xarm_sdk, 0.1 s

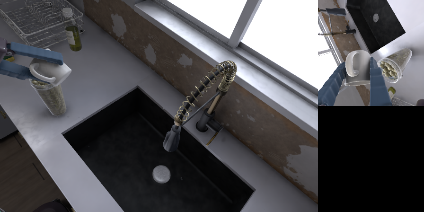R 500 158 1168, 70 -31 -65, -57 32 -76, 81. Camera 372 -404 1714, 48 35 -80, 70 -70 12
arm.set_servo_cartesian([500.0, 157.8, 1168.1, -130.5, 2.8, -116.0])
arm.set_gripper_position(592)

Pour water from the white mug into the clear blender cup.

arm.set_servo_cartesian([510.6, 146.8, 1174.9, -133.2, 5.5, -116.2])
arm.set_gripper_position(524)
